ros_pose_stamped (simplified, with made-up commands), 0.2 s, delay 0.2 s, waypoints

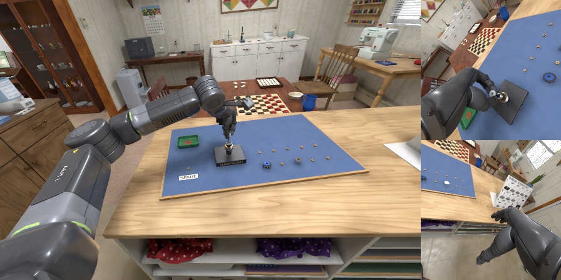R 428 -264 300, 0 0 -100, 100 0 0, 96, tips 15 -12 123, 21 106 124, 4 106 125, -13 107 122, -28 104 102. L 621 287 134, 0 0 -100, -99 -12 0, 10, tips 15 -34 124, 24 -59 125, 7 -60 125, -10 -42 56, -22 -41 51. Base. Head 31 29. Camera 160 53 492, 66 46 -60, 52 -85 -8
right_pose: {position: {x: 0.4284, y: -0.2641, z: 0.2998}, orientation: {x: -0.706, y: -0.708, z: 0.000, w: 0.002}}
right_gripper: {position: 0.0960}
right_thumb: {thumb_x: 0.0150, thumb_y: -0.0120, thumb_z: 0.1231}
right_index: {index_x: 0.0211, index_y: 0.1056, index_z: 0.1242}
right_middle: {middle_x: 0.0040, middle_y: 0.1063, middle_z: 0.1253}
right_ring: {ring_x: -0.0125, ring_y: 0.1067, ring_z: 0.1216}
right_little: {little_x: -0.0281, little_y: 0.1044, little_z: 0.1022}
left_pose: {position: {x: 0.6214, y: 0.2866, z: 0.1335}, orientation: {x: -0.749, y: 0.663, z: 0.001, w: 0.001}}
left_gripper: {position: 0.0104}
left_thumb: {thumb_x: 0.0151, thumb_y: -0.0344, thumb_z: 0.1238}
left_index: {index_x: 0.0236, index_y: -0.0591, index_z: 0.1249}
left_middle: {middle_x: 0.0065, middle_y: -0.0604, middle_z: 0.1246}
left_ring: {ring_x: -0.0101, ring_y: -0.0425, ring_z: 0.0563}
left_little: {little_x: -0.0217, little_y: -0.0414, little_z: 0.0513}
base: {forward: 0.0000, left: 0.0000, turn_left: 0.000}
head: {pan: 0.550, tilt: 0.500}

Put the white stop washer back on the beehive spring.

right_pose: {position: {x: 0.4285, y: -0.2643, z: 0.3003}, orientation: {x: -0.707, y: -0.707, z: 0.000, w: 0.001}}
left_pose: {position: {x: 0.6216, y: 0.2865, z: 0.1279}, orientation: {x: -0.749, y: 0.663, z: 0.002, w: -0.001}}
left_gripper: {position: 0.0000}
left_thumb: {thumb_x: 0.0159, thumb_y: -0.0436, thumb_z: 0.1213}
left_index: {index_x: 0.0226, index_y: -0.0541, index_z: 0.1233}
left_middle: {middle_x: 0.0064, middle_y: -0.0562, middle_z: 0.1228}
left_ring: {ring_x: -0.0096, ring_y: -0.0413, ring_z: 0.0570}
left_little: {little_x: -0.0210, little_y: -0.0406, little_z: 0.0521}
base: {forward: 0.0006, left: 0.0002, turn_left: 0.001}
head: {pan: 0.539, tilt: 0.496}
